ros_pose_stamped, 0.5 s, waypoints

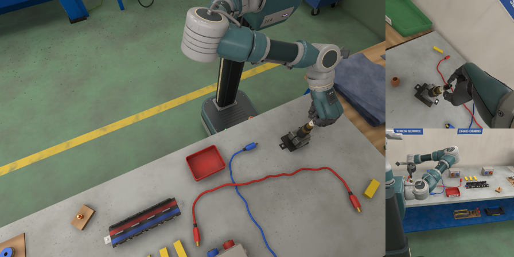R 520 -79 1004, 1 -1 -100, 99 15 0, 12, tips 14 28 124, 15 66 125, 7 44 67, -10 41 59, -22 40 53. Base. Camera 667 -576 1608, -43 16 -89, 41 91 -3
pose: {position: {x: 0.5204, y: -0.0794, z: 1.0040}, orientation: {x: 0.652, y: 0.758, z: -0.001, w: 0.004}}
gripper: {position: 0.0121}
thumb: {thumb_x: 0.0141, thumb_y: 0.0280, thumb_z: 0.1238}
index: {index_x: 0.0155, index_y: 0.0660, index_z: 0.1253}
middle: {middle_x: 0.0066, middle_y: 0.0441, middle_z: 0.0668}
ring: {ring_x: -0.0103, ring_y: 0.0411, ring_z: 0.0594}
little: {little_x: -0.0217, little_y: 0.0403, little_z: 0.0534}
base: {forward: 0.0000, left: 0.0000, turn_left: 0.000}

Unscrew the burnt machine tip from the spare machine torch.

pose: {position: {x: 0.5177, y: -0.0793, z: 1.0039}, orientation: {x: 0.954, y: 0.301, z: -0.001, w: 0.007}}
gripper: {position: 0.0124}
thumb: {thumb_x: 0.0144, thumb_y: 0.0280, thumb_z: 0.1247}
index: {index_x: 0.0154, index_y: 0.0667, index_z: 0.1252}
middle: {middle_x: 0.0066, middle_y: 0.0437, middle_z: 0.0738}
ring: {ring_x: -0.0093, ring_y: 0.0391, ring_z: 0.0641}
little: {little_x: -0.0207, little_y: 0.0392, little_z: 0.0592}
base: {forward: 0.0000, left: -0.0002, turn_left: 0.000}
